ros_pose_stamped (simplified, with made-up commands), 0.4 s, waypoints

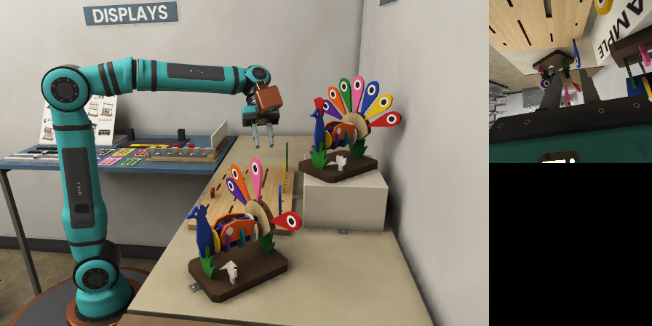R 616 -137 1051, -10 -70 -71, 99 -14 0, 31. Camera 332 -1068 1351, 22 91 -35, 97 -24 -4
pose: {position: {x: 0.6159, y: -0.1374, z: 1.0510}, orientation: {x: 0.698, y: 0.606, z: -0.287, w: 0.251}}
gripper: {position: 0.0305}

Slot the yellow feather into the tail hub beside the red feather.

pose: {position: {x: 0.6896, y: -0.0901, z: 0.9960}, orientation: {x: 0.763, y: 0.520, z: -0.318, w: 0.215}}
